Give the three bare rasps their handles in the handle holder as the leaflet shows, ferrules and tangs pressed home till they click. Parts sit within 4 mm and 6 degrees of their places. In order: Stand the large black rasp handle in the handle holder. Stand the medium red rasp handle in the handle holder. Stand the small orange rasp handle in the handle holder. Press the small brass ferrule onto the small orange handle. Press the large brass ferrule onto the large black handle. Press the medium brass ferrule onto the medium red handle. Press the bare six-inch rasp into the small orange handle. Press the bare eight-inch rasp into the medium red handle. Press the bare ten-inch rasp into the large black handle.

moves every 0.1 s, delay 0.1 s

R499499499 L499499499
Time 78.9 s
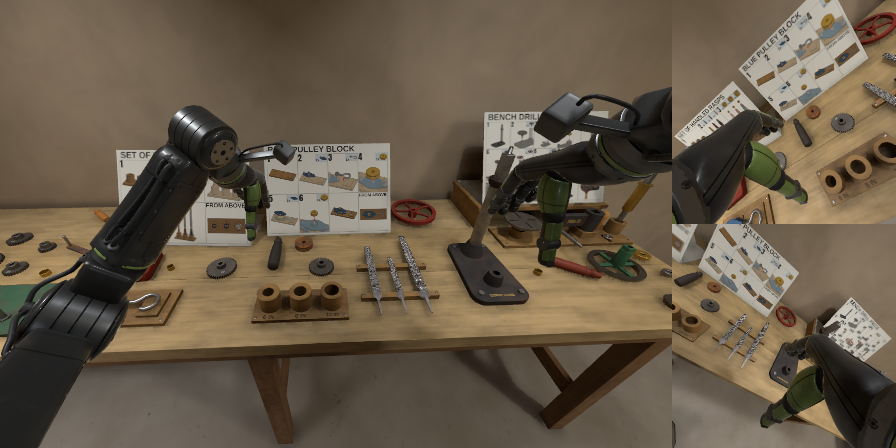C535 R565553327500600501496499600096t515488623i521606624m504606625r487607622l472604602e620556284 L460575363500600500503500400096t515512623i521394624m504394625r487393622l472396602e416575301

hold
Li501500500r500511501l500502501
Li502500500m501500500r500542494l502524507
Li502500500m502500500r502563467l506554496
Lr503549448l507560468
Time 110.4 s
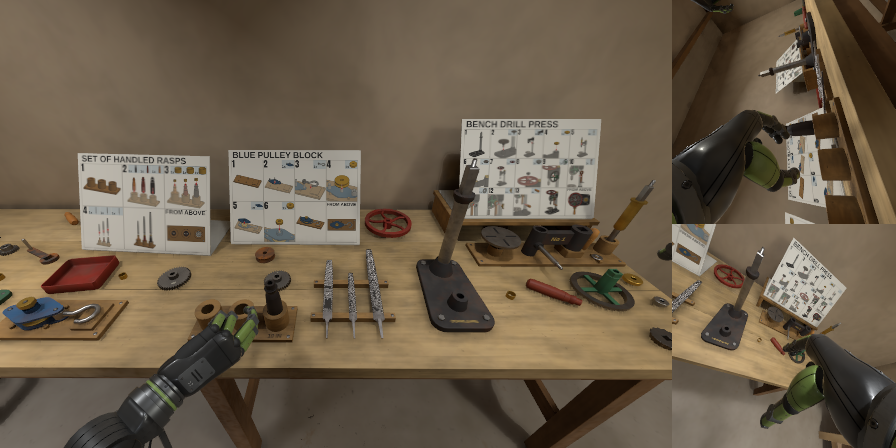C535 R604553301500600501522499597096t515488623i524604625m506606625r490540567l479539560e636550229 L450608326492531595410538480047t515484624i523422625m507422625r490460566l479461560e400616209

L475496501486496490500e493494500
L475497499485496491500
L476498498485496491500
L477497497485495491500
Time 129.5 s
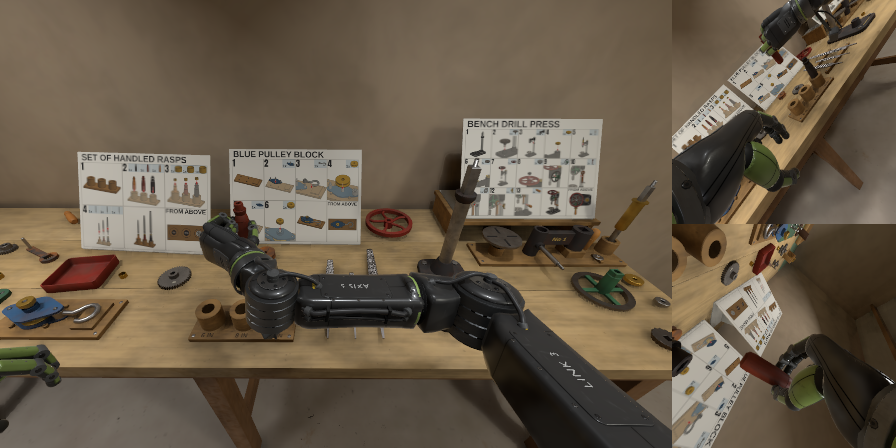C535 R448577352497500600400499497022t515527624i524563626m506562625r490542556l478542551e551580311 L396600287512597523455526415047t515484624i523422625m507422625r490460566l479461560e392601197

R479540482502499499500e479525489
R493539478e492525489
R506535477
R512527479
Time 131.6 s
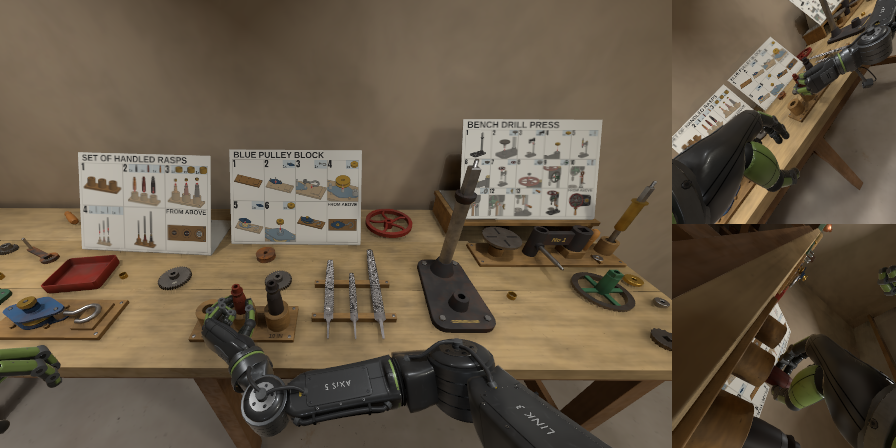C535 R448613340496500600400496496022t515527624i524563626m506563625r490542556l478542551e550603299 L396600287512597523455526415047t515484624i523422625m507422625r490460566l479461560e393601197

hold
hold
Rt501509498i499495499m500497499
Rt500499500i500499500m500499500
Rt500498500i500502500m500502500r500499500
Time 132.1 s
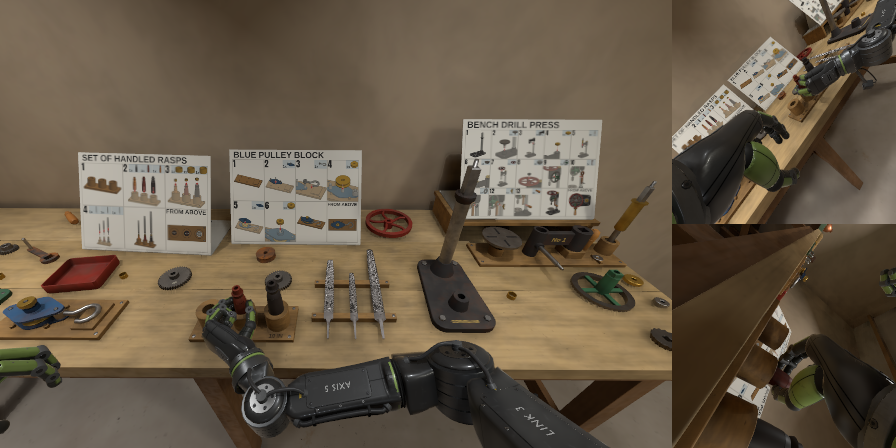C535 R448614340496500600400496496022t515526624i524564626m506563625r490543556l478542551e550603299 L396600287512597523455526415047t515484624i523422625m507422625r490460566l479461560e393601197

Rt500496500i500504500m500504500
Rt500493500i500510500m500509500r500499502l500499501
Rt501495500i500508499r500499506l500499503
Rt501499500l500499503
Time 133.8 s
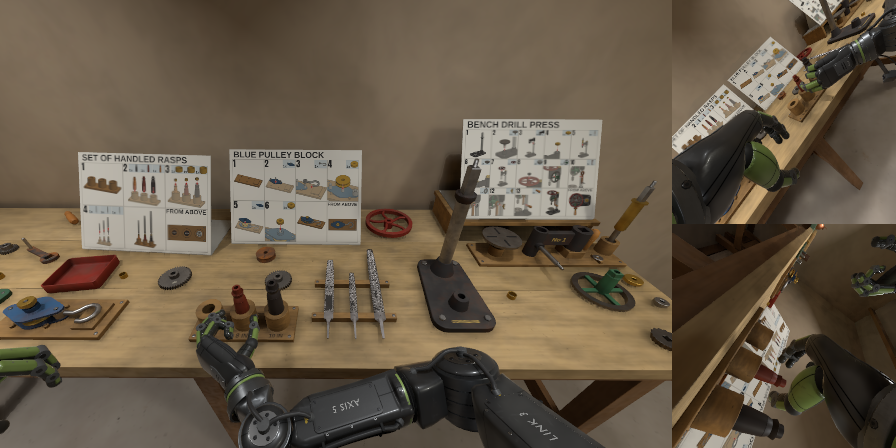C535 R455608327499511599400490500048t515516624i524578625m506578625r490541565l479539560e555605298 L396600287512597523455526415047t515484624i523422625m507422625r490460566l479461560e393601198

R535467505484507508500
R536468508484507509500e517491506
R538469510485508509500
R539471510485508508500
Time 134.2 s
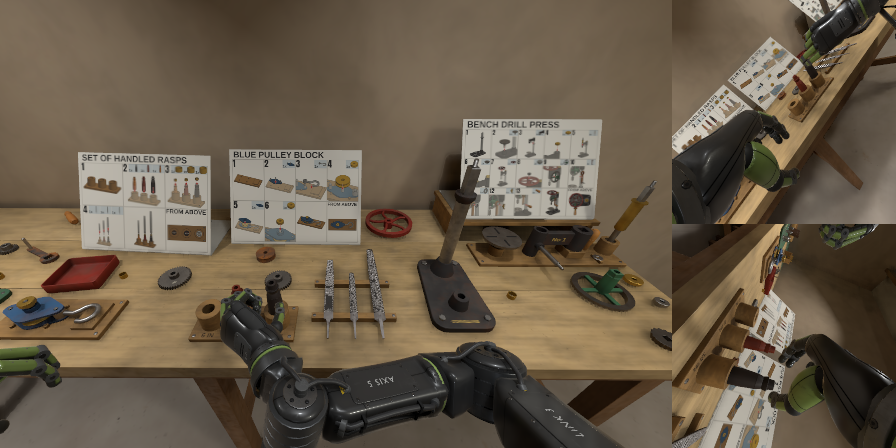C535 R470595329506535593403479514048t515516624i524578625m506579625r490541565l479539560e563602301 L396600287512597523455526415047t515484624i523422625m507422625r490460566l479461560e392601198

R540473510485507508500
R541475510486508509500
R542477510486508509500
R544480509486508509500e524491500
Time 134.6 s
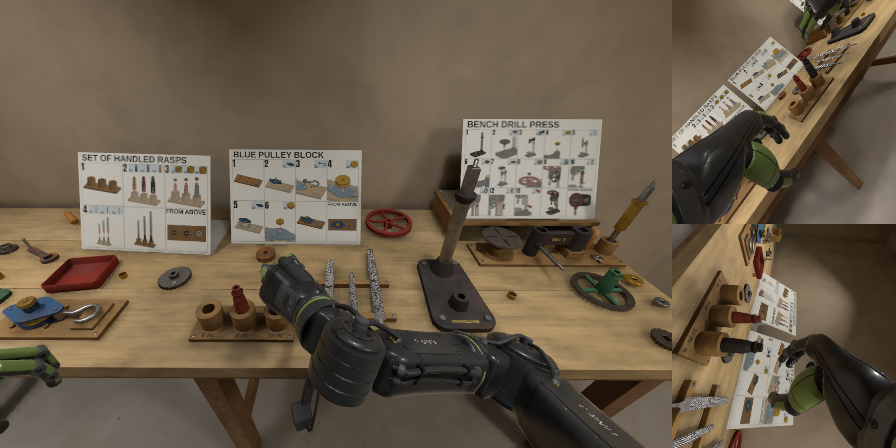C535 R490583334510559580409472531048t515516624i524578625m506579625r490541565l479539560e572599301 L396600287512597523455526415047t515484624i523422625m507422625r490460566l479461560e392601198

R545482507486508510500
R546485505486508510500
R548489504486508509500
R548492502486509509500
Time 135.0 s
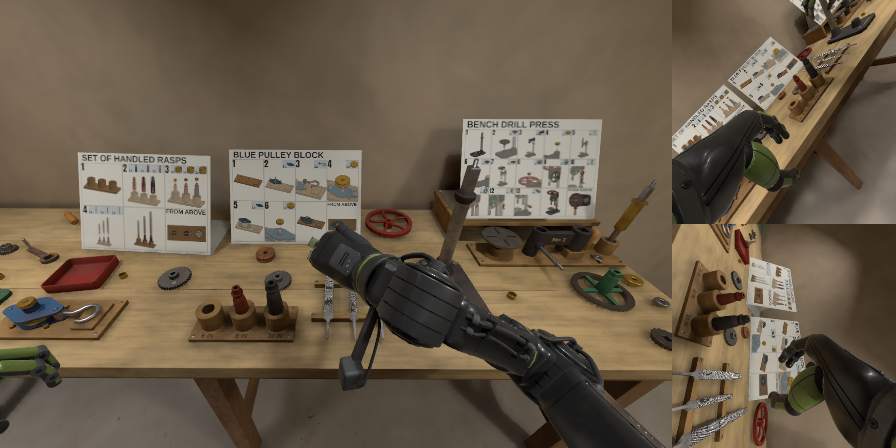C535 R507578336509574567417468546048t515516624i524578625m506579625r490541565l479539560e584597299 L396600287512597523455526415047t515484624i523422625m507422625r490460566l479461560e392601197

R548495500486509510500
R548499497487508510500
R549502494487508510500
R548505492487508510500
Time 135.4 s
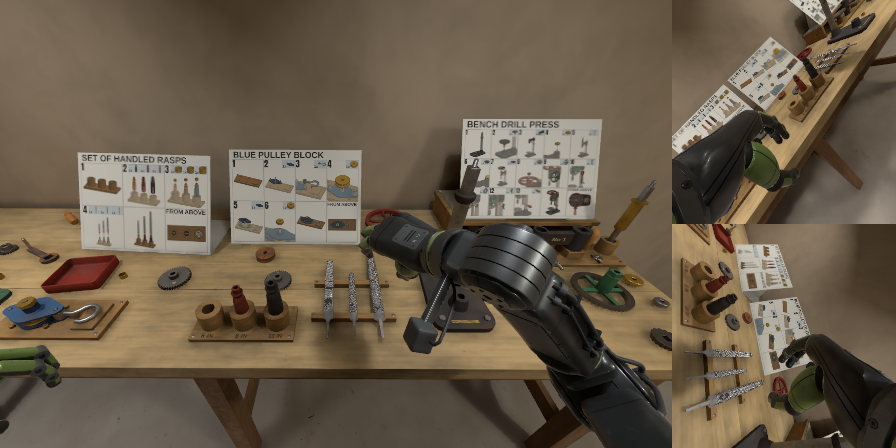C535 R531578335503588547430468564048t515516624i524578625m506579625r490541565l479539560e598598290 L396600287512597523455526415047t515484624i523422625m507422625r490460566l479461560e392601197

R547507490487508511500
R546509488487508511500
R545512486487508511500e524510460
R545515483489507509500e520513455
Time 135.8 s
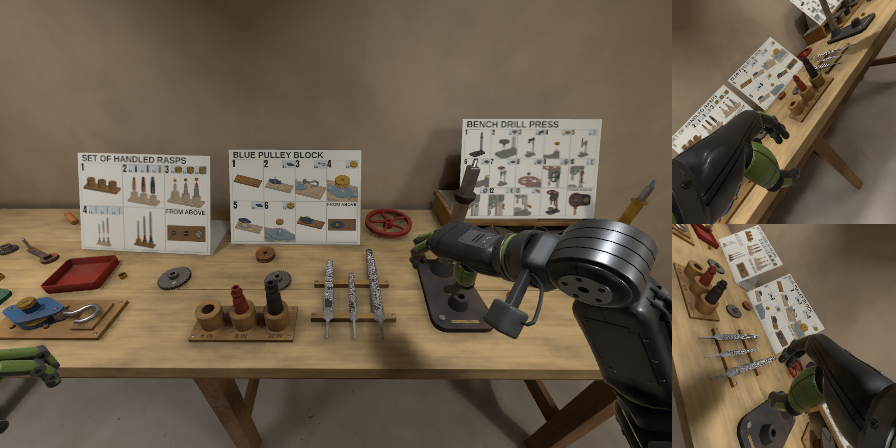C535 R550582329492595529443472577048t515516624i524578625m506579625r490541565l479539560e611601275 L396600287512597523455526415047t515484624i523422625m507422625r490460566l479461560e392601198

R545517480492505507500e517514450
R544518477496503504500e510517447
R543519475498501501500e501520448
R542520474e493521451
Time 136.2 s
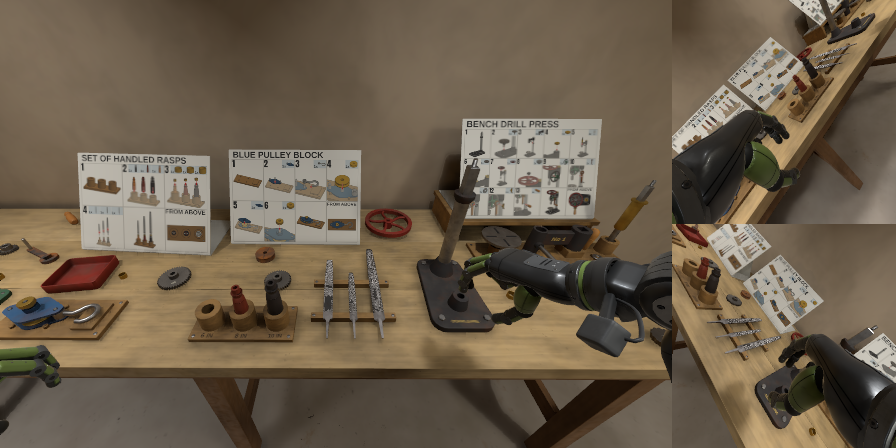C535 R567589321486596523449473582048t515516624i524578625m506579625r490541565l479539560e615609252 L395600287512597523455526415047t515484624i523422625m507422625r490460566l479461560e392601198

R542520473e487521455
R542519471e484519460
R542517470e486513462
R541513470e494503460
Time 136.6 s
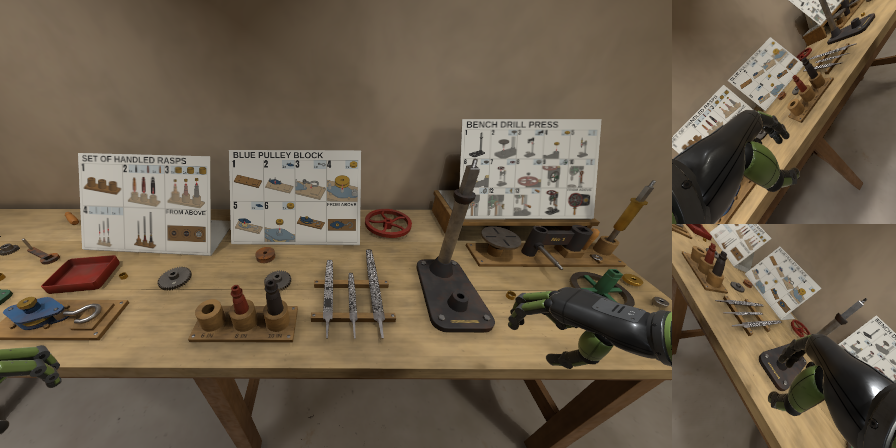C535 R588598307486596523449473582048t515516624i524578625m506579625r490541565l479539560e610617233 L396600287512597523455526415047t515484624i523422625m507422625r490460566l479461560e392601198

R541508471e500496464
R536503475e504491469
R529499482e506489478
R519497490e504493489
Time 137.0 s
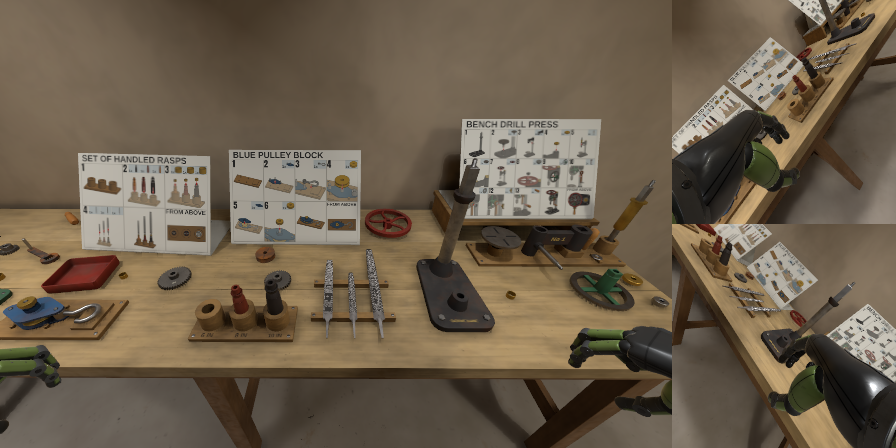C535 R602599297486597522449474582048t515516624i524578625m506579625r490541565l479539560e611614220 L395600287512597523455526415047t515484624i523422625m507422625r490460566l479461560e392601198

R508499496e501498497
Re500500499
hold
R500500501500500500500
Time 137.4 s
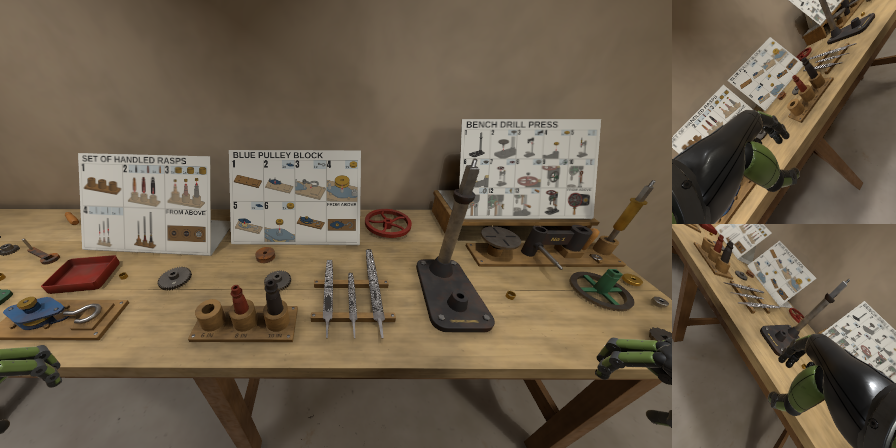C535 R606599295487597522449474582048t515516624i524578625m506579625r490541565l479539560e611613219 L395600287512597523455526415047t515484624i523422625m507422625r490460566l479461560e392601198

R500498501 L500498501
R500493501e500493500 L500493501e500493499
R500485501e500485500 L500485501e501485499
R500479501e501479500 L500479501e500479500
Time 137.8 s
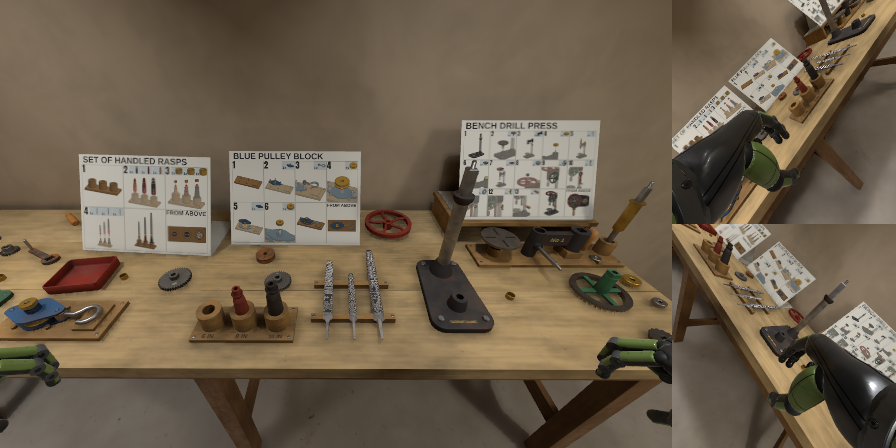C535 R606599295487597522449474582048t515516624i524578625m506579625r490541565l479539560e611614220 L395599287512597523455526415047t515484624i523422625m507422625r490460566l479461560e391602198

R500474502e503477502 L500474501e498478501
R500475501e503477502 L500474501e498478501
R501478501e501479500 L501478501e500479500
R500481501e499480499 L501481501e501481499
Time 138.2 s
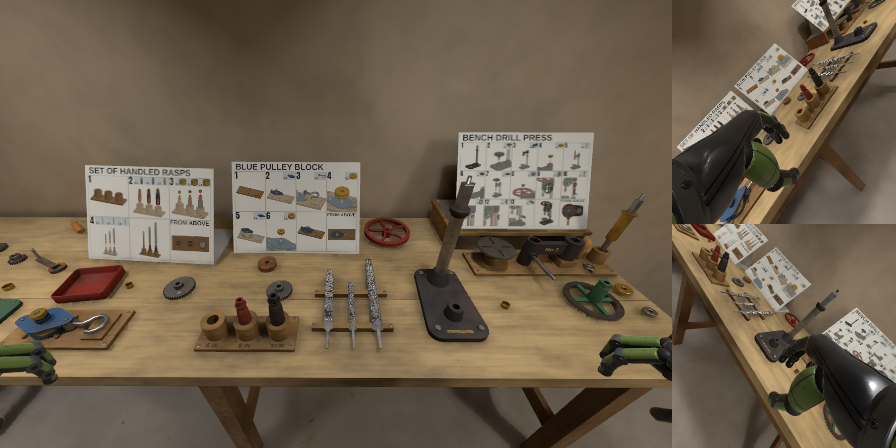C535 R606597295487597522449474582048t515516624i524578625m506579625r490541565l479539560e612612220 L396598287512597523455526415047t515484624i523422625m507422625r490460566l479461560e391600198

R500480501e500480500 L500480501e501480500
R500481501e499480500 L500480501e500480500
R500480501e500480500 L500479501e500480500
R500480501e500480500 L500480501e500480500
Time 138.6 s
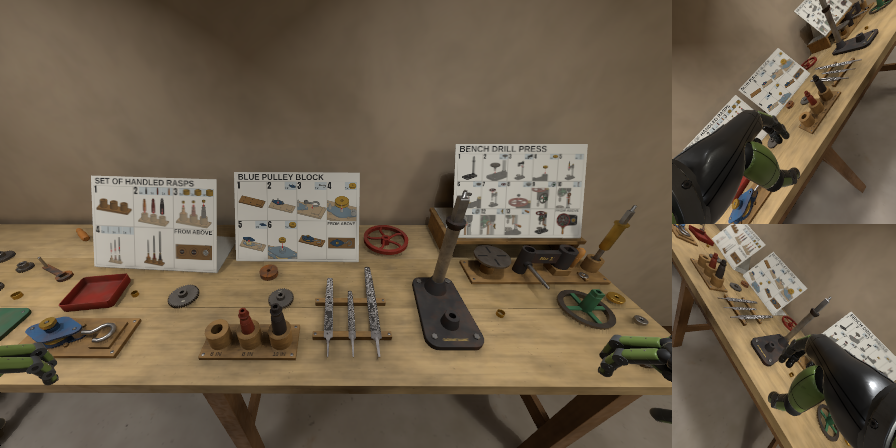C535 R606597295487597522449474582048t515516624i524578625m506579625r490541565l479539560e612612220 L396598287512597523455526415047t515484624i523422625m507422625r490460566l479461560e391600198

R500481501e499481500 L500482501e501481499
R500486501e496483498 L500486501e503483498
R500493501e496490498 L500493501e503489498
L500498501
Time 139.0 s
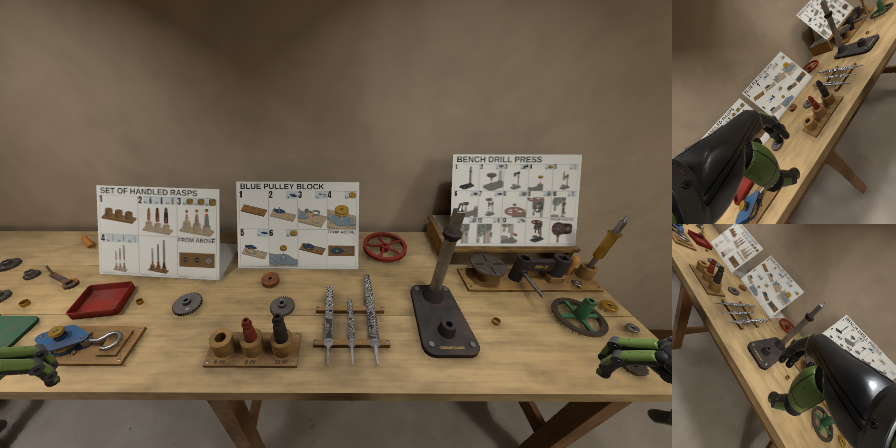C535 R606599295487597522449474582048t515516624i524578625m506579625r490541565l479539560e611613219 L396600287512597523455526415047t515484624i523422625m507422625r490460566l479461560e392601198

hold
hold
hold
hold
B501502500
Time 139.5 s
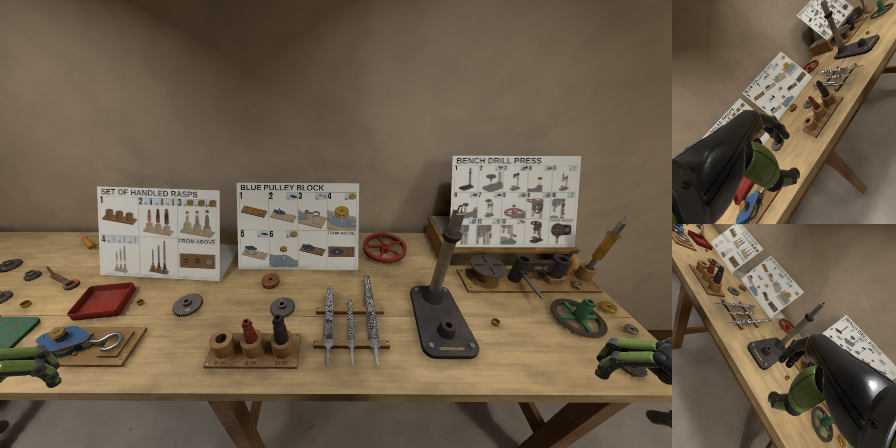C535 R606599295487597522449474582048t515516624i524578625m506579625r490541565l479539560e611613219 L396600287512597523455526415047t515484624i523422625m507422625r490460566l479461560e392601198

B502508500
B504516500
B507524500
B509531500
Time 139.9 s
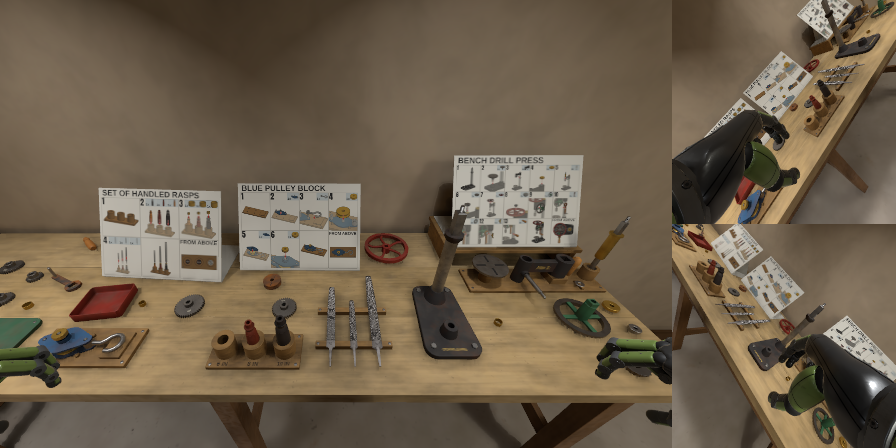C535 R605599295486597522449474582048t515516624i524578625m506579625r490541565l479539560e609613220 L395599287512597523455526415047t515484624i523422625m507422625r490460566l479461560e390601198

B511538500
B512543500
B514548500
B515553500
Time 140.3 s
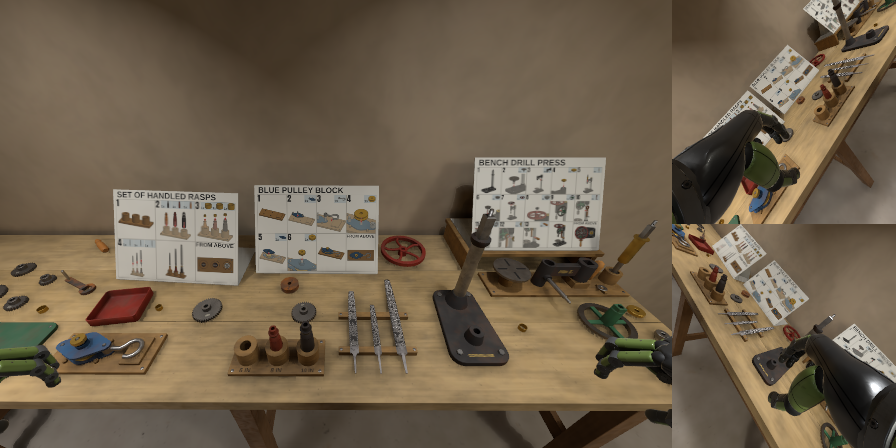C535 R605599295487597522449474582048t515516624i524578625m506579625r490541565l479539560e608613220 L395600287512597523455526415047t515484624i523422625m507422625r490460566l479461560e388601198

B516558500
B517561500
B518563500
R499499501 B519564500
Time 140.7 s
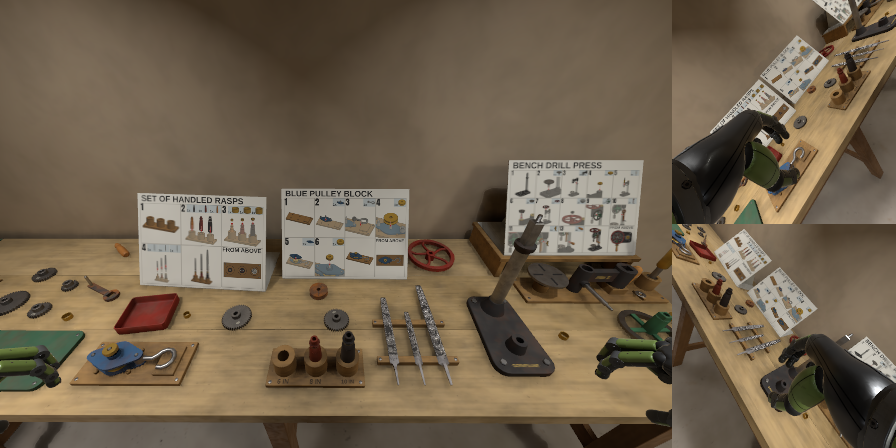C535 R605599295487597522449474582048t515516624i524578625m506579625r490541565l479539560e607613220 L395600287512597523455526415047t515484624i523422625m507422625r490460566l479461560e388601199

B519565500
B518565501
B518564501
B518562500
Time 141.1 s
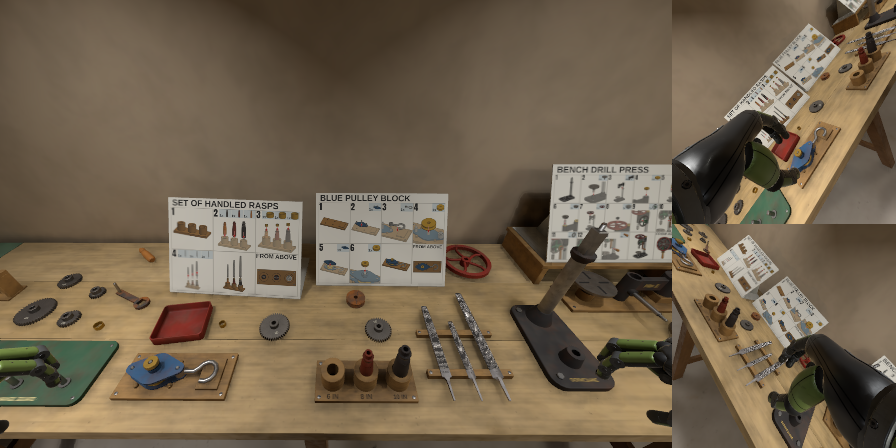C535 R606599295487597522449474582048t515516624i524578625m506579625r490541565l479539560e611613219 L396600287512597523455526415047t515484624i523422625m507422625r490460566l479461560e392601198

B517559500
B515554500
B514550500
B513545500
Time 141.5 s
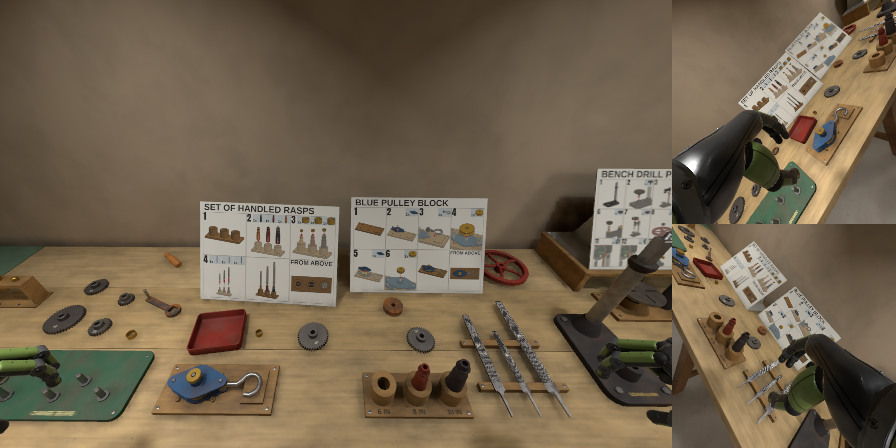C535 R606599295487597522449474582048t515516624i524578625m506579625r490541565l479539560e612613219 L396600287512597523455526415047t515484624i523422625m507422625r490460566l479461560e392601197

B511539500
B509532500
B507525500
B505518500
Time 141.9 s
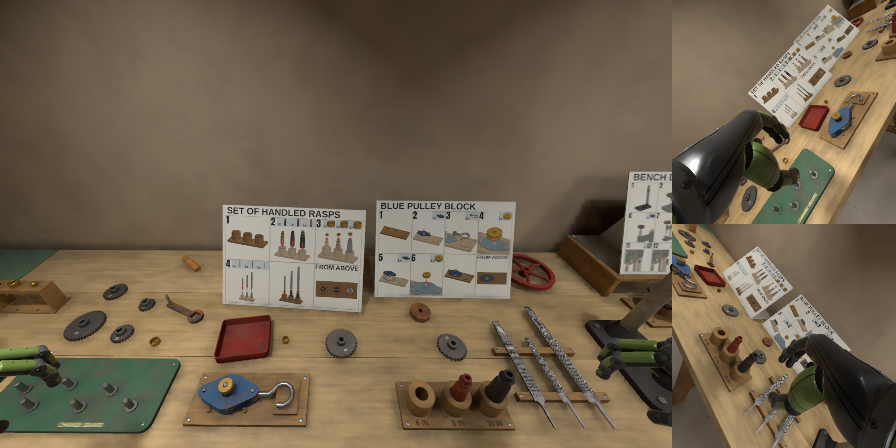C535 R606599295487597522449474582048t515516624i524578625m506579625r490541565l479539560e611613219 L396600287512597523455526415047t515484624i523422625m507422625r490460566l479461560e392601198

B503511500
B502505500
B505507500
B512515500
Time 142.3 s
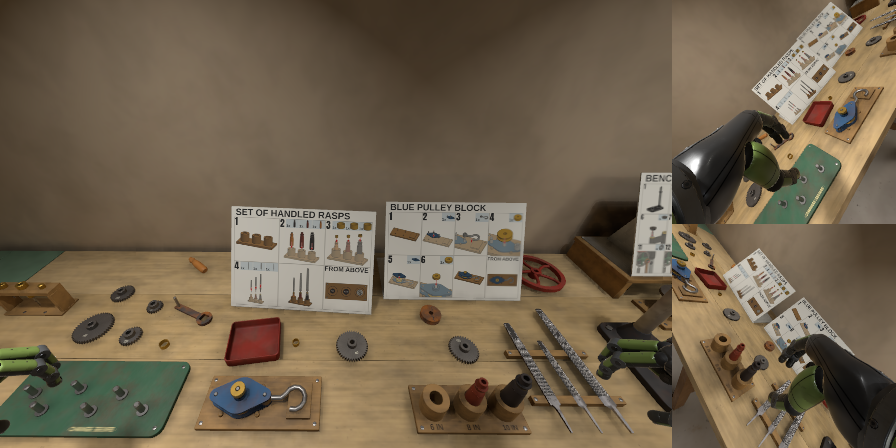C535 R606599295487597522449474582048t515516624i524578625m506579625r490541565l479539560e610613220 L396599287512597523455526415047t515484624i523422625m507422625r490460566l479461560e391601198

B519526501
B526535501
B532542501
B535547501
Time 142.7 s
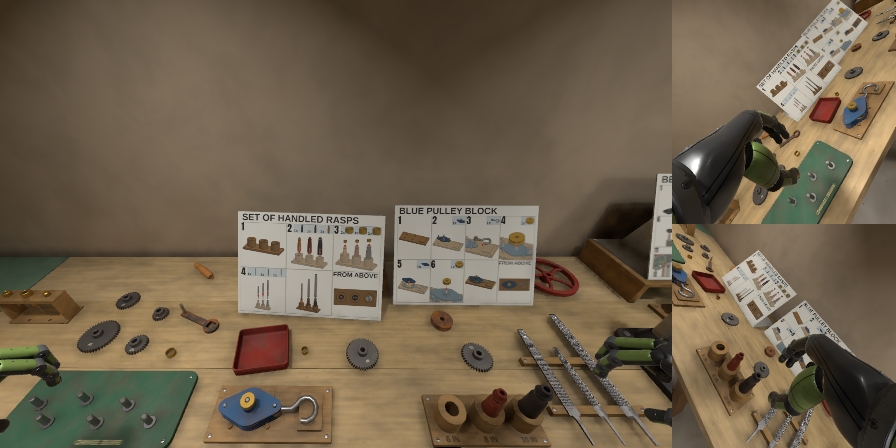C535 R605599296487597522449474582048t515516624i524578625m506579625r490541565l479539560e611613220 L395600288512597523455526415047t515484624i523422625m507422625r490460566l479461560e391601199

B537550501
B538551501
B537550501
B535547501
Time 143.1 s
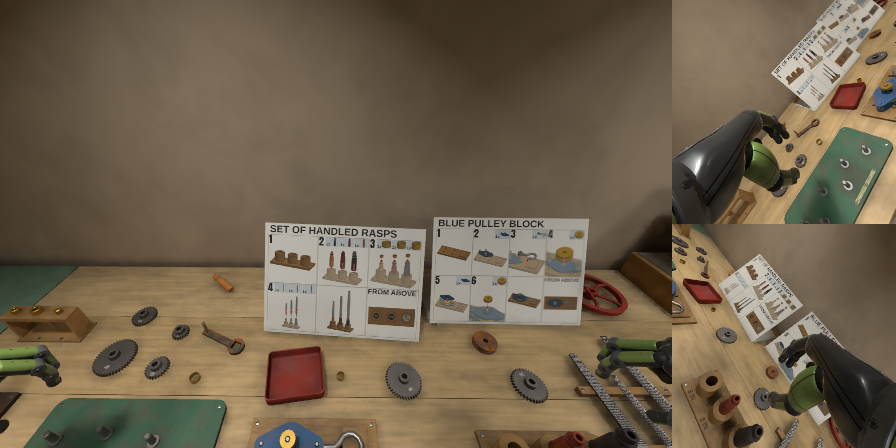C535 R606599295487597522449474582048t515516624i524578625m506579625r490541565l479539560e611613219 L396600287512597523455526415047t515484624i523422625m507422625r490460566l479461560e392601197

B532542501
B526535501
B520527500
B513517500
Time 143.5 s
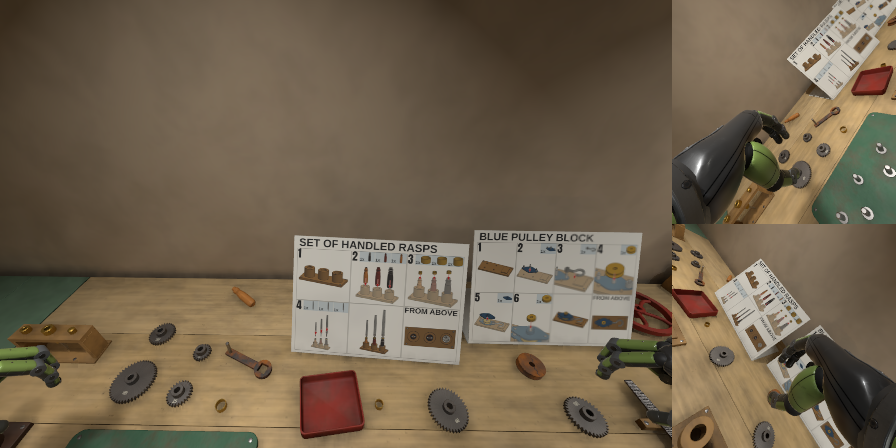C535 R606599295487597522449475582048t515516624i524578625m506579625r490541565l479539560e613613218 L396600287512597523455526415047t515484624i523422625m507422625r490460566l479461560e393601197

B505507500
hold
hold
hold
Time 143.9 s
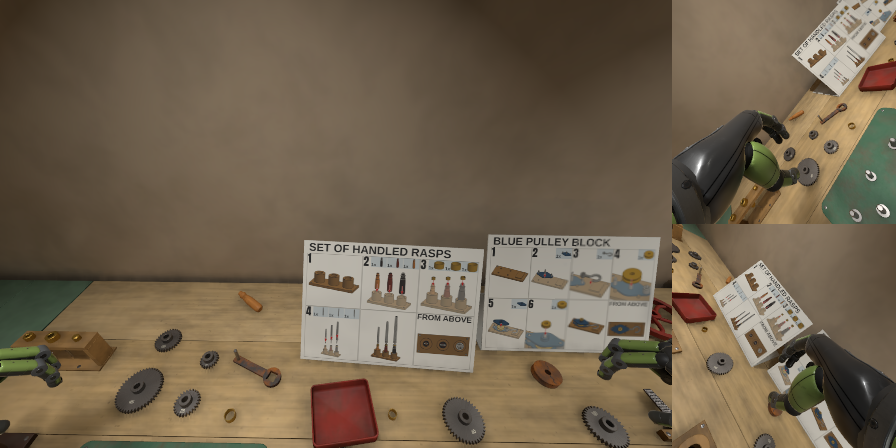C535 R606599295487597522449474582048t515516624i524578625m506579625r490541565l479539560e611613219 L396600287512597523455526415047t515484624i523422625m507422625r490460566l479461560e392601197

hold
hold
hold
hold
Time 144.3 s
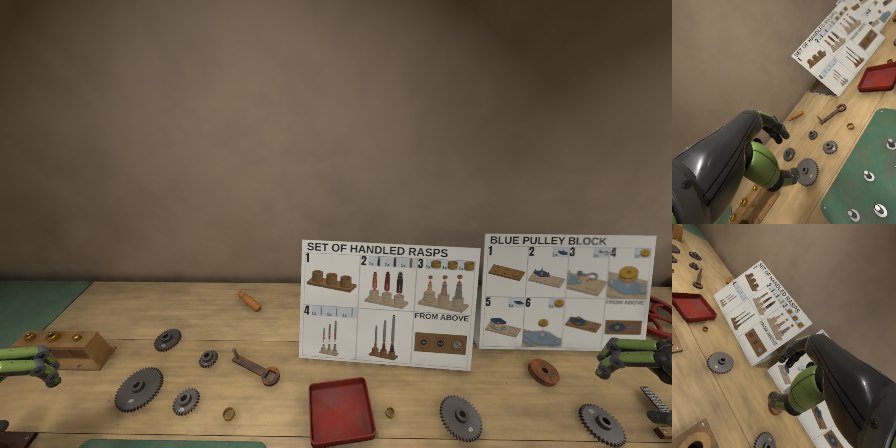C535 R606599295487597522449474582048t515516624i524578625m506579625r490541565l479539560e611613219 L396600287512597523455526415047t515484624i523422625m507422625r490460566l479461560e392601197

hold
L507506509499500501500
L514514518498501501500
L522523522498502501500
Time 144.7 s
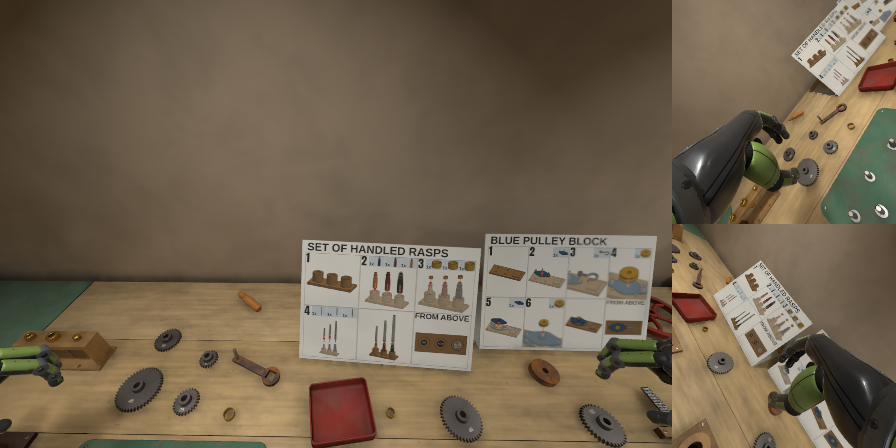C535 R606599295487597522449474582048t515516624i524578625m506579625r490541565l479539560e611613220 L397602290511597522454525415047t515484624i523422625m507422625r490460566l479461560e390600199

L528528523498502502500
L532529526497501502500
L531528530497501502500
L528525538497502502500
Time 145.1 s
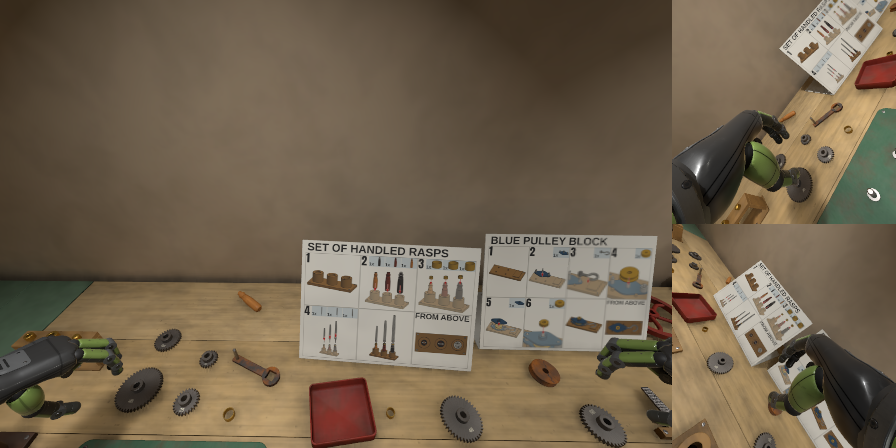C535 R606599295487597522449474582048t515516624i524578625m506579625r490541565l479539560e611613219 L409614300510598517452519415047t515484624i523422625m507422625r490460566l479461560e386599205

L524521543498502502500
L518517544498502502500
L514514543498501502500
L511511542498501501500e497499548
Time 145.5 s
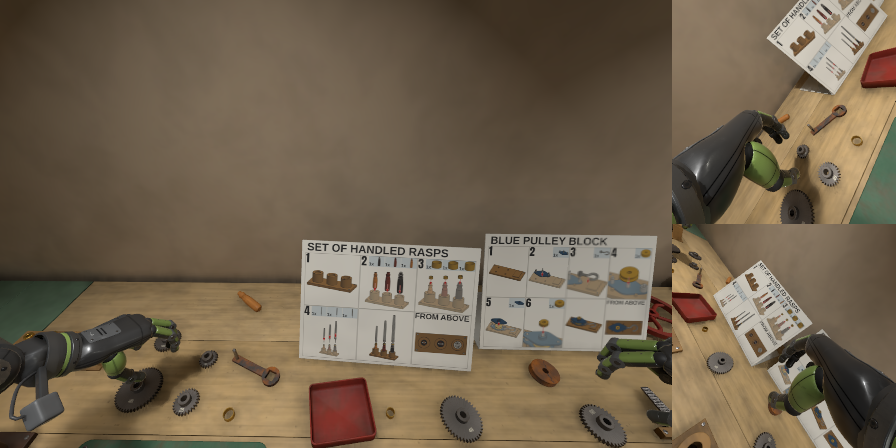C535 R606599295487597522449474582048t515516624i524578625m506579625r490541565l479539560e611613219 L419624320507599511448513416047t515484624i523422625m507422625r490460566l479461560e377591225

L509510541498501501500e511519546
L510510542498501501500e519525546
L511511546498501502500
L511511550498502502500
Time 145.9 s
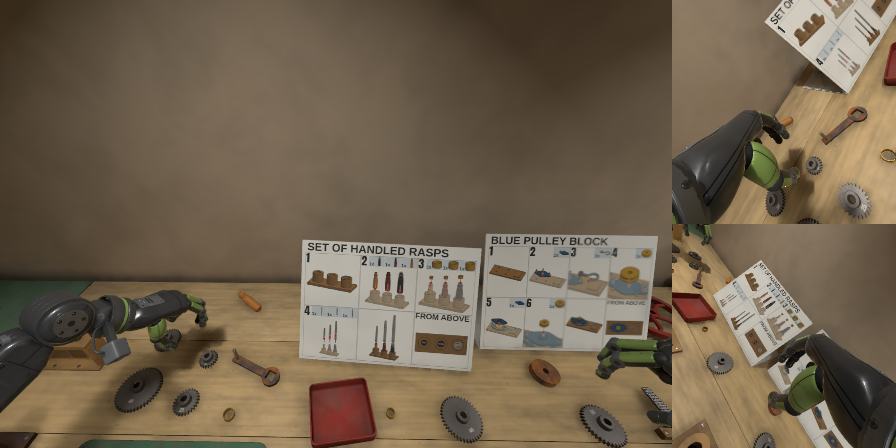C535 R606599295487597522449474582048t515516624i524578625m506579625r490541565l479539560e611613219 L423630338504600507446508416047t515484624i523422625m507422625r490460566l479461560e383600247

L510512552498502502500
L509513551498502502500
L508514548498502502500
L507514544498501502500
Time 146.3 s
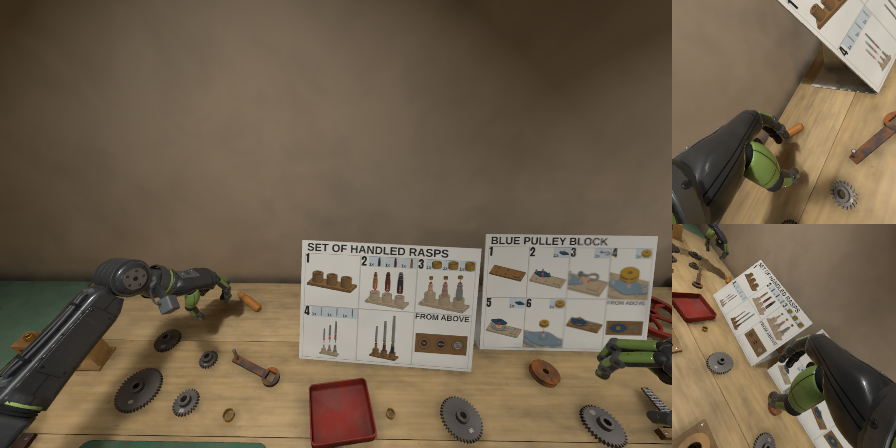C535 R606599295487597522449474582048t515516624i524578625m506579625r490541565l479539560e611613219 L426635358502600503443503418047t515484624i523422625m507422625r490460566l479461560e396602269

L505514534498501502500
L503512523
L501507511
hold
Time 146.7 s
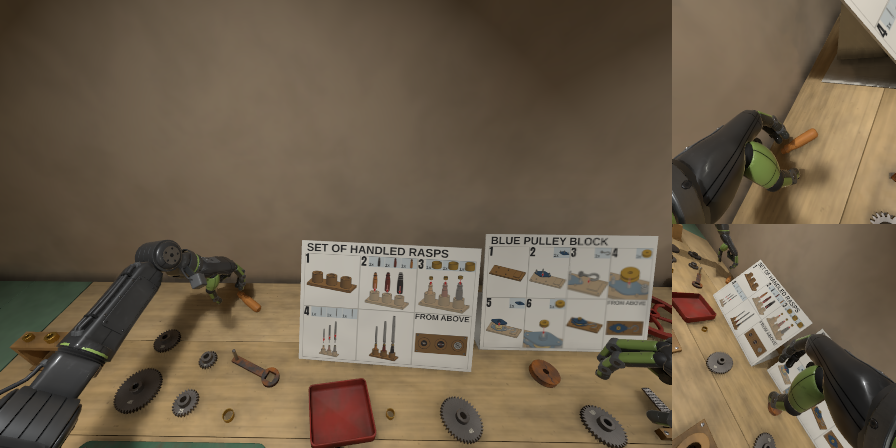C535 R606599295487597522449474582048t515516624i524578625m506579625r490541565l479539560e611613218 L427641371500600499442500418047t515484624i523422625m507422625r490460566l479461560e404601279

hold
L499499499500500500500
hold
hold
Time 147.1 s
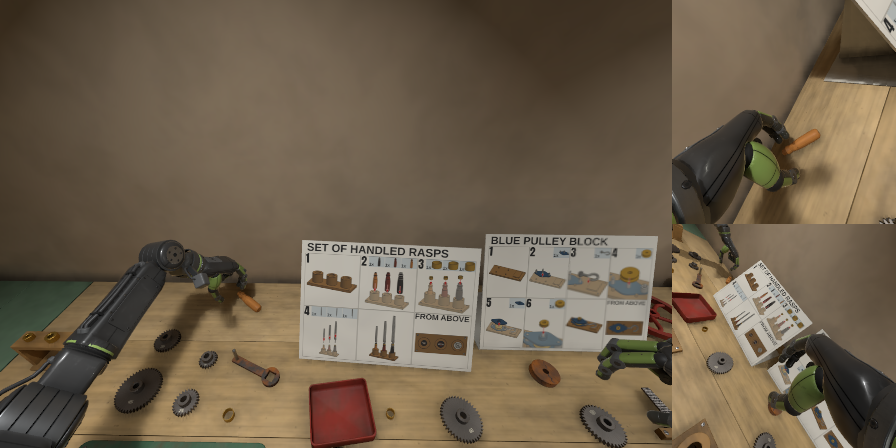C535 R606599295487597522449474582048t515516624i524578625m506579625r490541565l479539560e611613219 L427641371500600500442500418047t515484624i523422625m507422625r490460566l479461560e404601280

hold
hold
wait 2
L499499498
L499498497
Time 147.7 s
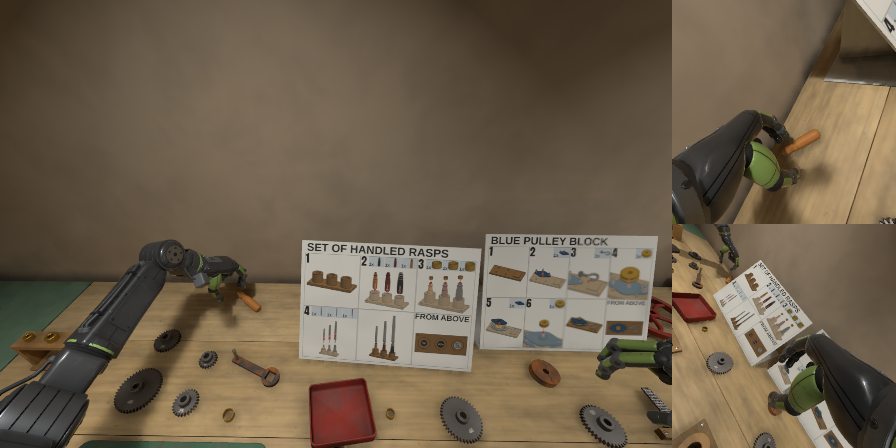C535 R606599295487597522449474582048t515516624i524578625m506579625r490541565l479539560e611613218 L427641371500600500442500418047t515484624i523422625m507422625r490460566l479461560e404601279

hold
hold
hold
L502507506500501500500t500497500m500501500
L505515512500502500500t500492499i500503500m500504499r500500499l500499499
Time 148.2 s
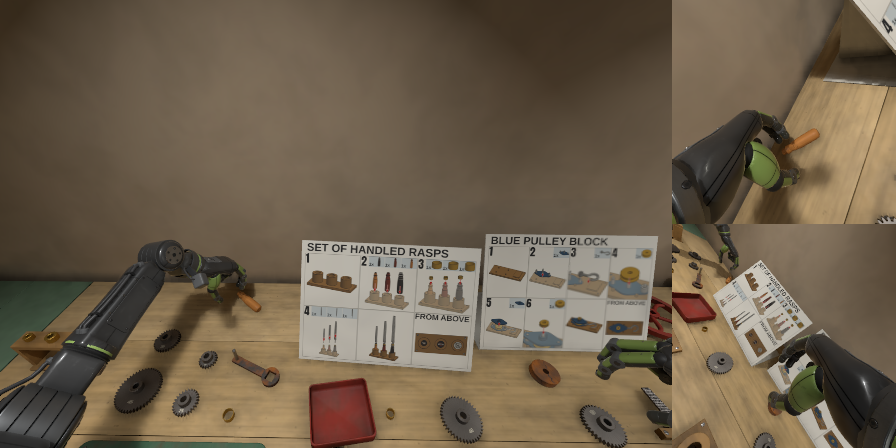C535 R606599295487597522449474582048t515516624i524578625m506579625r490541565l479539560e611613219 L427641371500600500442500418047t515484624i523422625m507422625r490460566l479461560e404601280

L508520517500502500500t500497500i500501500m500501500r500499500
L508521518500502500500t500492499i500504500m500504499r500500499l500500499
L506521514t500499500i500501500m500501500r500500501l501500500
L503520509501501500500t501493499i500504500m500504499r500500499l501500499
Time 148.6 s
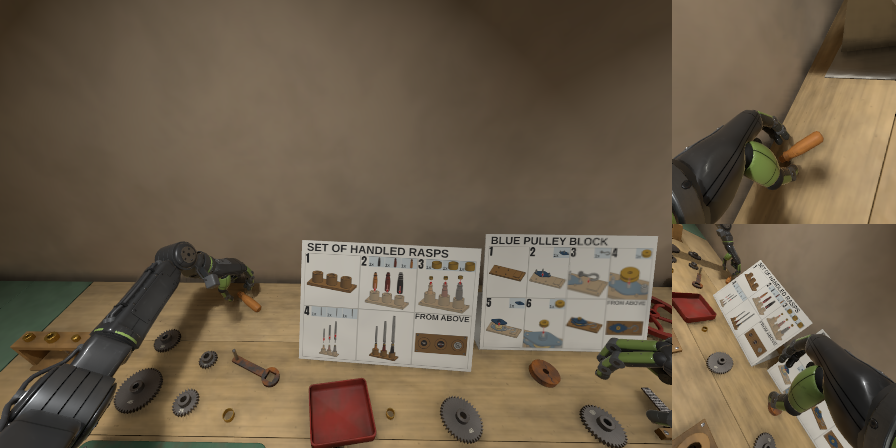C535 R606599295487597522449474582048t515516624i524578625m506579625r490541565l479539560e611613218 L430651379500600499440499420036t515477624i523425625m507426625r490460565l478461559e413600287

L501518504t500504501i500500501m500500501r500500501l500500501
L500515501t500505501
L499509500500500500500i500499500
hold
